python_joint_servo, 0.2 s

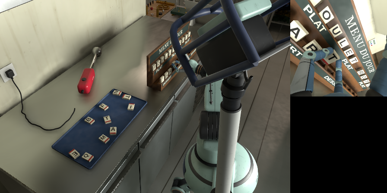R joints 85 56 96 112 88 -91, 247 -591 117, 96 -26 1, -24 -84 48, 92, tips 0 -25 146, 98 57 126, -21 13 147. Torso joints 268. Base. Camera 42 705 971, 23 -71 -66, -96 -29 -1
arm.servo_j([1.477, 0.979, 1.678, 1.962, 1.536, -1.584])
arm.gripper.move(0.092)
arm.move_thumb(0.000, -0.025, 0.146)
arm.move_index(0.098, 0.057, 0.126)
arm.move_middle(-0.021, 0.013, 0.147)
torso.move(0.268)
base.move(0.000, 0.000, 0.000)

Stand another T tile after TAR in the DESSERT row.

arm.servo_j([1.477, 0.995, 1.664, 1.957, 1.547, -1.591])
arm.gripper.move(0.077)
arm.move_thumb(0.000, -0.019, 0.144)
arm.move_index(0.097, 0.056, 0.126)
arm.move_middle(-0.015, 0.004, 0.143)
